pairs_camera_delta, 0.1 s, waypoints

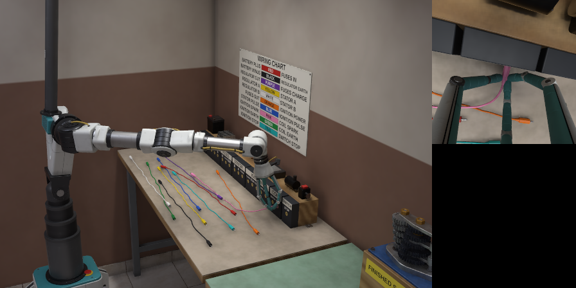R 225 257 2043, 22 92 33, 10 31 -94, 7, tips 0 -9 198, 9 8 199, -1 9 201. Base. Camera 997, 0 -94 -34

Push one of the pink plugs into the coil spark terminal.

position x=+5 y=-7 z=+6 rotation rx=+0.3 ry=-0.4 rz=-1.4 grip=+9 thumb thumb_x=+0 thumb_y=+16 thumb_z=-6 index index_x=-20 index_y=-14 index_z=-10 middle middle_x=+23 middle_y=-21 middle_z=-14 | base forward=+0 left=+0 turn_left=+0.0
